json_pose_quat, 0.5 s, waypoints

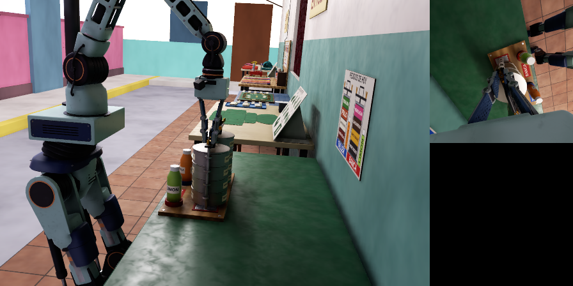R 449 -54 260, 0 0 -100, -100 7 0, 14. Base. Camera 607 -1243 548, -11 96 -25, 99 13 5
{"arm": {"position": [0.449, -0.054, 0.260], "rotation": [0.001, -0.682, 0.732, 0.002], "gripper": 0.014}, "base": [0.000, 0.000, 0.000]}

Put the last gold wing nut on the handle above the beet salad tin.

{"arm": {"position": [0.449, -0.054, 0.256], "rotation": [-0.004, -0.179, 0.984, 0.000], "gripper": 0.000}}
